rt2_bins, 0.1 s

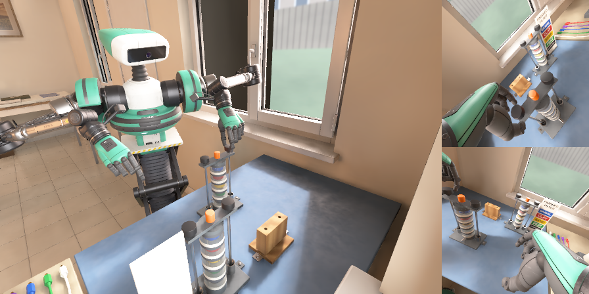R 415 -87 234, -10 31 -94, 94 34 1, 49, tips 15 3 124, 15 90 125, 6 44 75, -10 40 66, -22 39 59. L 415 237 257, -1 -2 -100, -100 -5 1, 25, tips 15 -19 124, 15 -75 126, 6 -43 74, -10 -40 66, -21 -39 60. Base. Camera 1095 -56 583, -85 33 -41, 38 92 -5

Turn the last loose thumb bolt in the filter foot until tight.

0 128 128 128 128 128 128 126 128 128 128 128 128 128 128 128 128 128 128 128 128 128 128 128 128 127 128 128 172 189 128 128 128 128 128 128 128 128 128 128 128 128 128 128 128 128 128 128
